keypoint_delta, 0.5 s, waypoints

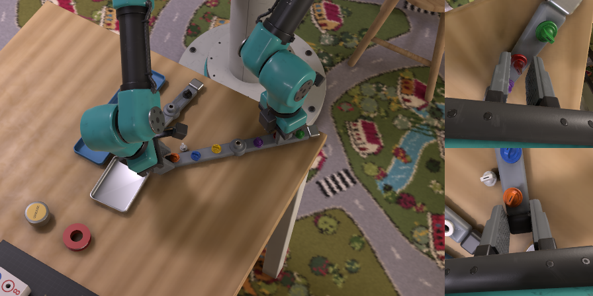R -97 1279 705, 48 87 12, 25 0 -97, 27. L 148 1264 769, 0 100 0, 54 0 -84, 22. Camera 1301, 2 87 50, 100 -2 0

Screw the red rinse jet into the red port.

R500500499508499474494499527 L500500500488500518512500482
